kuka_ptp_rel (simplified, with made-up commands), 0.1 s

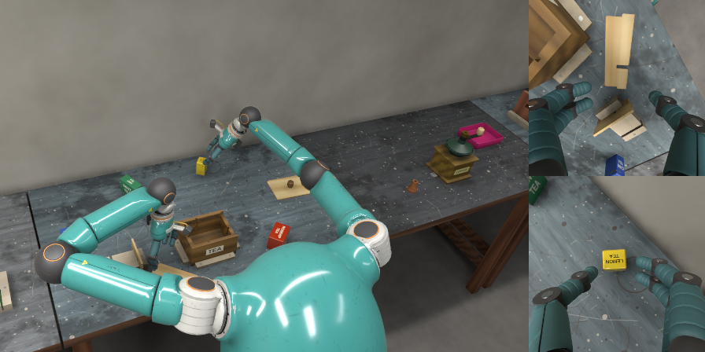R joints 99 32 -38 41 -106 73 -119, 760 -96 81, 35 42 -84, 77 -64 0, 49, tips 0 -34 146, 12 32 147, -12 32 147. L joints 92 77 -54 129 -81 95 -150, 392 206 91, 0 0 -100, -72 70 0, 73, tips 0 51 146, 12 -39 141, -12 -39 141. Torso joints 410. Base. Camera -531 525 1227, 63 -43 -65, -46 -88 12

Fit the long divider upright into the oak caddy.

R: PTP_REL {A1 0.01, A2 -0.02, A3 0.00, A4 -0.07, A5 0.01, A6 -0.01, A7 -0.04}
R: GRIP(49.5)
L: PTP_REL {A1 -0.47, A2 -0.21, A3 -0.26, A4 0.10, A5 -0.65, A6 -0.32, A7 0.09}
L: GRIP(62.2)
L: SET_thumb({thumb_x 0.0, thumb_y -2.3, thumb_z -3.1})
L: SET_index({index_x 0.0, index_y 2.3, index_z -3.5})
L: SET_middle({middle_x 0.0, middle_y 3.1, middle_z -3.5})
